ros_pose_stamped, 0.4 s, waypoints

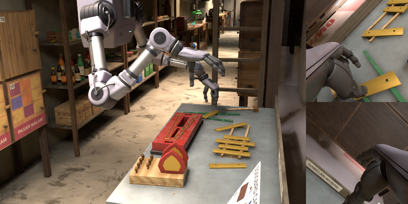R 522 -326 439, 36 1 -93, 92 14 36, 96, tips 15 -12 123, 26 105 124, 5 106 125, -16 106 122, -40 102 103. L 425 504 107, 0 -1 -100, -96 26 0, 28, tips 15 -16 124, 23 -76 125, 5 -43 74, -11 -40 66, -27 -38 60. Base. Camera 714 -1581 728, -29 91 -29, 95 30 -3
right_pose: {position: {x: 0.5215, y: -0.3256, z: 0.4388}, orientation: {x: 0.645, y: 0.742, z: 0.122, w: 0.135}}
right_gripper: {position: 0.0960}
right_thumb: {thumb_x: 0.0150, thumb_y: -0.0120, thumb_z: 0.1231}
right_index: {index_x: 0.0259, index_y: 0.1054, index_z: 0.1244}
right_middle: {middle_x: 0.0050, middle_y: 0.1063, middle_z: 0.1253}
right_ring: {ring_x: -0.0161, ring_y: 0.1062, ring_z: 0.1217}
right_little: {little_x: -0.0397, little_y: 0.1020, little_z: 0.1032}
left_pose: {position: {x: 0.4246, y: 0.5044, z: 0.1067}, orientation: {x: 0.606, y: -0.795, z: 0.003, w: 0.002}}
left_gripper: {position: 0.0283}
left_thumb: {thumb_x: 0.0145, thumb_y: -0.0165, thumb_z: 0.1244}
left_index: {index_x: 0.0231, index_y: -0.0762, index_z: 0.1255}
left_middle: {middle_x: 0.0050, middle_y: -0.0434, middle_z: 0.0743}
left_ring: {ring_x: -0.0113, ring_y: -0.0399, ring_z: 0.0661}
left_little: {little_x: -0.0270, little_y: -0.0376, little_z: 0.0600}
base: {forward: 0.0000, left: 0.0000, turn_left: 0.000}

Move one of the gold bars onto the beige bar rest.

right_pose: {position: {x: 0.5217, y: -0.3258, z: 0.4386}, orientation: {x: 0.645, y: 0.742, z: 0.122, w: 0.135}}
left_pose: {position: {x: 0.4216, y: 0.5108, z: 0.0221}, orientation: {x: 0.610, y: -0.792, z: 0.002, w: -0.001}}
left_gripper: {position: 0.0280}
left_thumb: {thumb_x: 0.0148, thumb_y: -0.0171, thumb_z: 0.1243}
left_index: {index_x: 0.0226, index_y: -0.0755, index_z: 0.1258}
left_middle: {middle_x: 0.0050, middle_y: -0.0436, middle_z: 0.0749}
left_ring: {ring_x: -0.0113, ring_y: -0.0399, ring_z: 0.0654}
left_little: {little_x: -0.0270, little_y: -0.0374, little_z: 0.0604}
